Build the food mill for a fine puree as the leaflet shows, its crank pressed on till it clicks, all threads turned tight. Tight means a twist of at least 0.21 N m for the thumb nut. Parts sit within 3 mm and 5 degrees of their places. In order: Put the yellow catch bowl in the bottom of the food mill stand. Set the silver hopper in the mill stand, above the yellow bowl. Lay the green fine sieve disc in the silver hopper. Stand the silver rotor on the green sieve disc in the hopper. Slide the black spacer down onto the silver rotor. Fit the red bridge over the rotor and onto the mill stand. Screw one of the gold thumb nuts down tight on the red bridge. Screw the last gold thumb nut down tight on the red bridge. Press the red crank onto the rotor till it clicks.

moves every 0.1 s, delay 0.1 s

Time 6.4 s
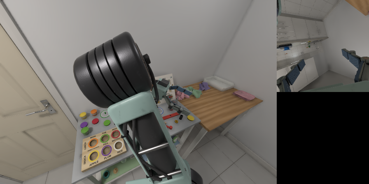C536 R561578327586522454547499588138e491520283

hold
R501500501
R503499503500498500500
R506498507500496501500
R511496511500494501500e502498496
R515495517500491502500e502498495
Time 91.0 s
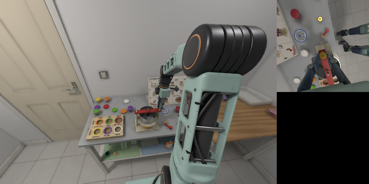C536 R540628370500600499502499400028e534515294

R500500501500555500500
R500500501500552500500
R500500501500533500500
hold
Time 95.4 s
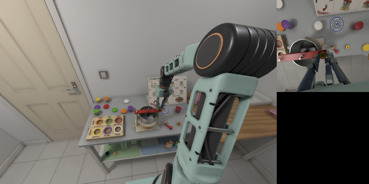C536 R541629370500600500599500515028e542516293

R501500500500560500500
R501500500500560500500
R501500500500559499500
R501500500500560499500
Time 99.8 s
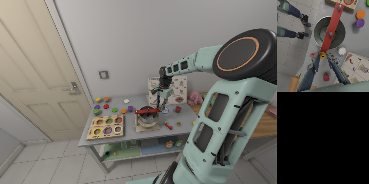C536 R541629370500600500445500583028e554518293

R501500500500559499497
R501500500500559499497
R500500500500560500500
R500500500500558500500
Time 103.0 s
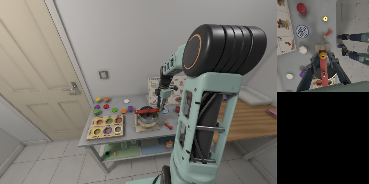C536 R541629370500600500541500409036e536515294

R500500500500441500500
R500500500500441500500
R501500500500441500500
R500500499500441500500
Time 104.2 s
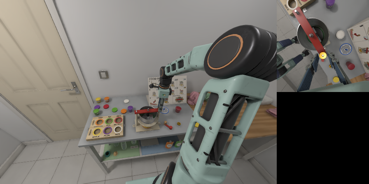C536 R541629370500600500503500600036e549517293

R500500500500441500500
R500500500500441500500e519505500
R500500500500448500490
R501501500500491500500
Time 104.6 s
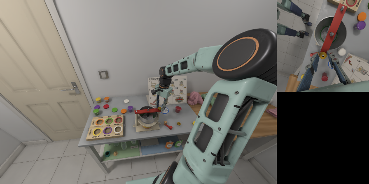C536 R541629370500600500424500565036e556519293

R500501500500535500500
R500500500500555500500
R501500500500560500500
R501500500500560500500
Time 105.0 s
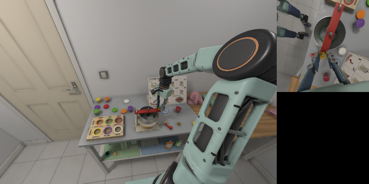C536 R541629370500600500445500583028e554519293

R501500500500559499497
R500500500500558499500
R500500500500560500500
R501500500500559500500
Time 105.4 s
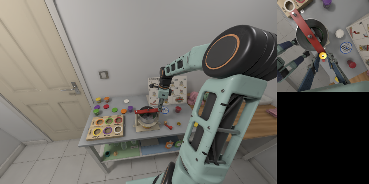C536 R541629370500600500531500595028e547517293

R501500500499559500500
R501500500499559500500e493500501
R500500500500558500500
R500500500500559500500
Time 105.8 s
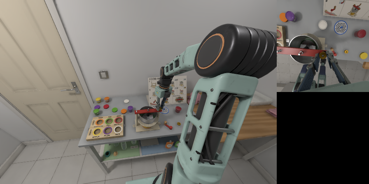C536 R541629370500600500594500535028e543516294

R500500500500560500500
R500500500500559500500
R500500500499560500500
R500500500499559500500
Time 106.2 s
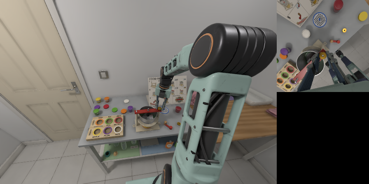C536 R541629370500600500586500449028e538515294

R500500500500559499500
R500500500500559499500
R500500500500559500500
R500500500500559500500e496500501
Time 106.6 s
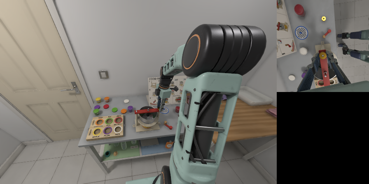C536 R541629370500600500514500401028e534515294

R500500500500560500500
R500500500500559500500
R500500500500555500500
R500500500500534500500
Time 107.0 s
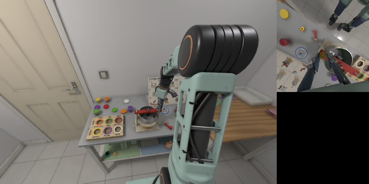C536 R541629370500600500431500427028e532515294

R500500500500512500500
hold
hold
R500500500500477500508
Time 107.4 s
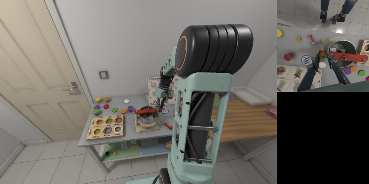C536 R541629370500600500412500452028e531515295

R500500500500455500500
R500500500500448500500
R500499500500446500500
R500499500500446500500
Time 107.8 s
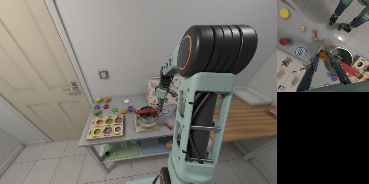C536 R541629370500600500449500414036e532515294

R500500500500446500500
R500501500500446500500
R500500500500447500500
R501500500500447500500e511500499
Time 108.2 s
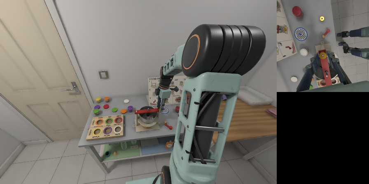C536 R541629370500600500528500404036e535515294

R500500500500447500500
R500500500500446500500
R500500500500446500500
R501500500500447500500
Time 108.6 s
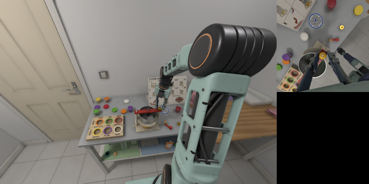C536 R541629370500600500589500455036e539516294

R500500500500447500500
R500500500500447500500
R500500499500446500500
R500500500500446500500
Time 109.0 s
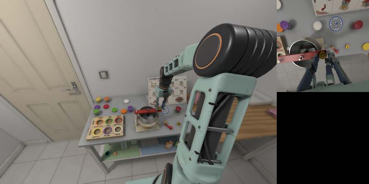C536 R541629370500600500594500533036e542516294

R500500500500447500500e513503500
R500500500500447500500
R501500500500454500489
R500500500500494500500
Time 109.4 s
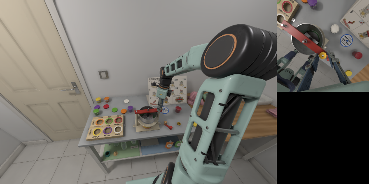C536 R541629370500600500540500592036e547517293

R500500500500536500500
R499500500500556500500
R499500500500559500500
R500500501500560500500
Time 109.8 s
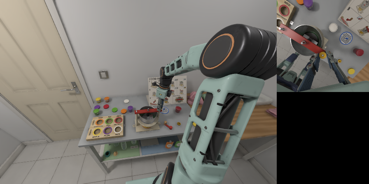C536 R541629370500600500566500575028e545516293

R500500501500560500500
R500500501500559500500
R500500501500559500500
R501500501500559500500
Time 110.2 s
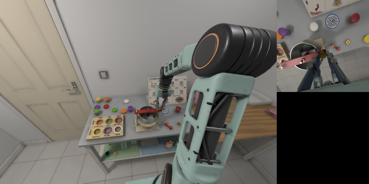C536 R541629370500600500600500496028e540516294

R501500501500558500500
R501500501500559500500
R501500501500560499500e495500501
R501500501500559499500
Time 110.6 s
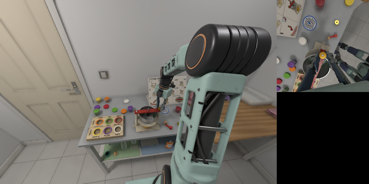C536 R540629370500600500559500419028e536515294

R502500500500559500500
R502500500500559500500
R502500500500555500500
R501500500500535499500
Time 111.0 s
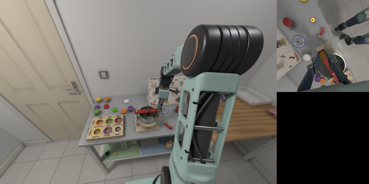C536 R540629370499600500475500403028e534515294

hold
R501500499
R501500499500500500500
hold
R501500499500500500490
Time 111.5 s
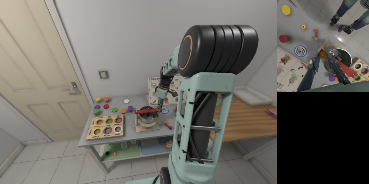C536 R540629370500600500446500416028e532515294

R501500499500502500490
R501500499500504500490
R501500499499507500500
R501500499499510500500
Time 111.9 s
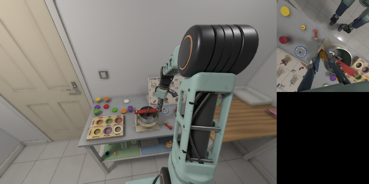C536 R540629370500600500442500418027e532515294

R501500499499511500500
R501500499499511500500
R501500499500511500500
R501500499500512500500
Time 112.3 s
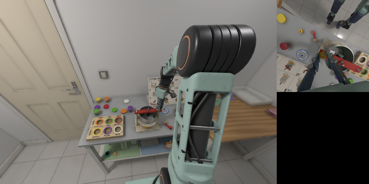C536 R541629370500600500430500429027e532515294

R501500499499512500500
R501500499499511500500
R501500499499511500500
R501500499499511500500
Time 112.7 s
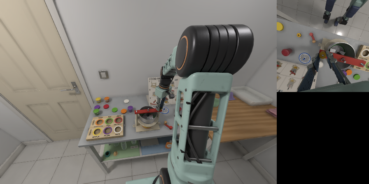C536 R541629370500600500419500442027e531515295

R501500499499511500500
R501500499500511500500
R501500499500511500500
R501500499499511500500
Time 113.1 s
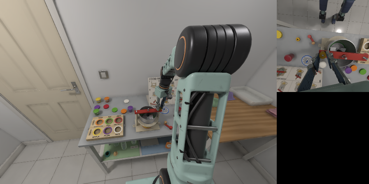C536 R541629370500600500410500456027e530515295

R501500499499511500500
R501500499500512500500
R501500499500512500500
R501500499499511500500
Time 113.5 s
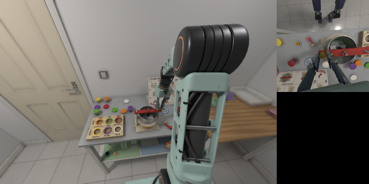C536 R541629370500600500404500473027e530515295

R500500499499511500500
R500500499500511500500
R500500499500506500500
hold
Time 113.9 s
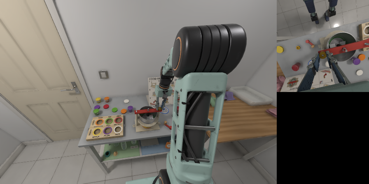C536 R541629370500600500401500488027e529515295

hold
R500500499500477500510
R500500499500454500509
R501500499500446500500
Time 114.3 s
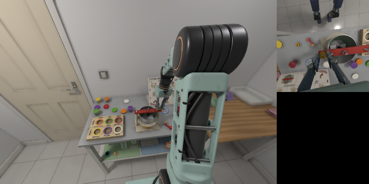C536 R541630370500600500406500466031e529515295

R500500500500444500500
R500500500500445500500e510500499
R500500500500452500489
R500500500500490500500
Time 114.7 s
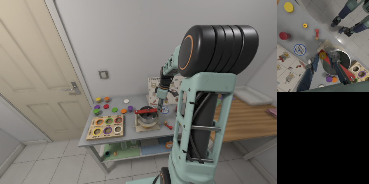C536 R541630370500600500462500408035e533515295

R499500500500528500500
R499500500500528500500
hold
hold
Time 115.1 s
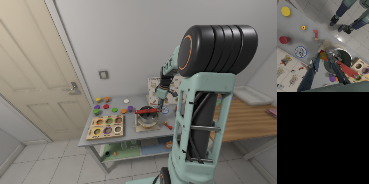C536 R541630370500600500444500417028e532515295

hold
R499500500500502500490
R499500500500505500490
R499500500500508500490
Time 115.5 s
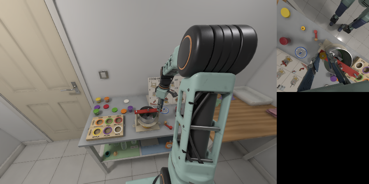C536 R541630370500600500442500419027e532515295

R499500501500510500500
R499500501500511500500
R499500501500511500500
R499500501500512500500
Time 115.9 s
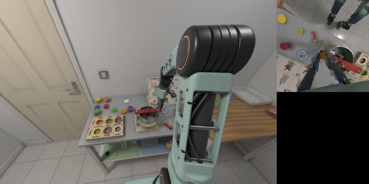C536 R541630370500600500430500428027e531515295

R499500501500512500500
R499500501500512500500
R499500501500511500500
R500500501500509500500
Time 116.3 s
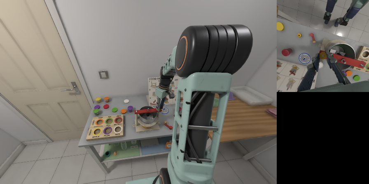C536 R541630370500600499420500441027e531515295

R500500501500507501500
R500500500500498500500
hold
hold
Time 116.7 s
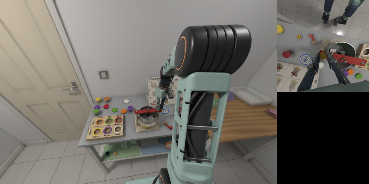C536 R541630370500600499418500443027e530515295

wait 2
R500500500500502500500
R500500500500504500500
R500500500500506500500
R500500500500506500500
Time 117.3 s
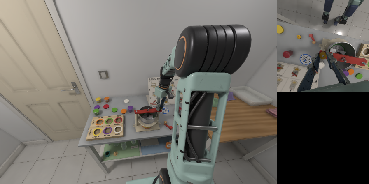C536 R541629370501600499416500445027e530515295

hold
R500500500500503500500
hold
hold
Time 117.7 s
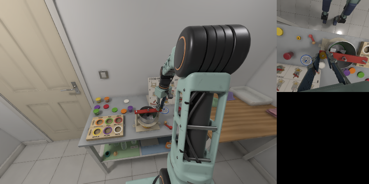C536 R541630370501600499414500449027e530515295

R500500500500501500515
hold
hold
hold
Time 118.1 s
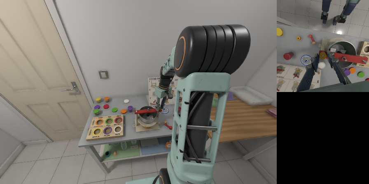C536 R541629370500600499414500449040e530515295

hold
hold
R500493500
R501485500
R502480499500499500500
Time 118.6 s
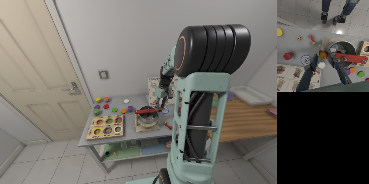C536 R541628370500600499414500449042e530515294

R506480499500496500500
R518488500500486500500
R531497499500476500503
R538509499500469500500
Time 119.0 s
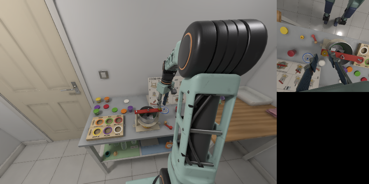C536 R545621370501600500419500441042e531514291

R540518499500465500503
R538527499500464500500
R536532500500463500500
R534535499500463500500
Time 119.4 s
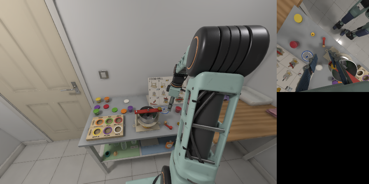C536 R561628369500600500458500409048e538516295

R535535499501463500503
R535534499501463500500
R535534499501464500500e531516513
R531533499500466499500e531517511
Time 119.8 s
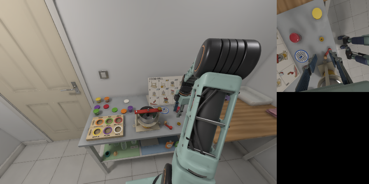C536 R577643368500600500513500401051e548522303

R527532499500469499500e528517510
R516526500501482500500e518513509
R507519500501494500500
R502510499
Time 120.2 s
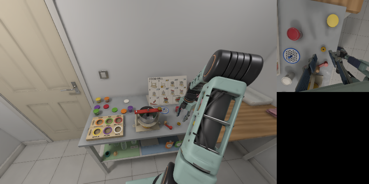C536 R588657368499600500552500415051e560529308

hold
hold
hold
R500508500
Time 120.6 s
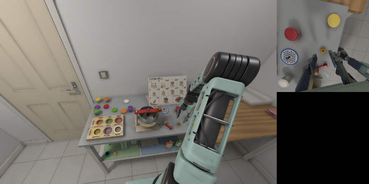C536 R588660368500600500553500415051e561530309

R500517500500501500494
R500525500
R500528499500500500493
R500526499
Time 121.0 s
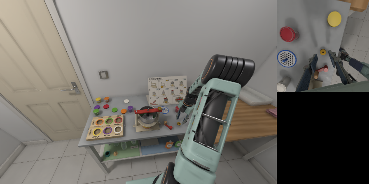C536 R588666368500600500552500415045e562533312

R500519500
R500509500
hold
hold
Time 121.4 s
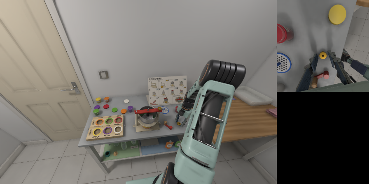C536 R588674368500600500552500415043e564538315

R500500500500500500478
hold
hold
hold
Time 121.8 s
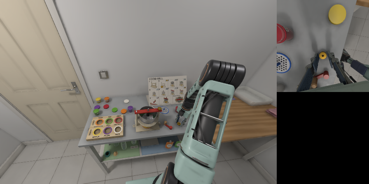C536 R588674367500600500552500415029e564538315

hold
hold
R500499500500500500491
hold
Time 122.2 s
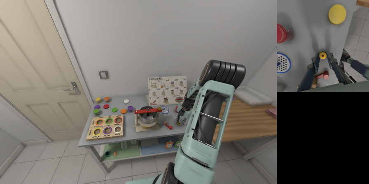C536 R588674367500600500552500415028e564538315

R500500500
hold
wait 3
R500491500
R498482498500498500500
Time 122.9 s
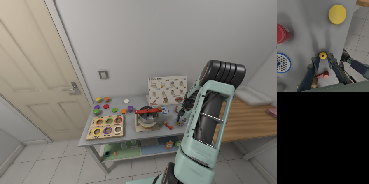C536 R588674367500600500552500415028e564538315

R490474493500489500500
R483469489500478499500
R476469484500469500500
R472471481499464500500
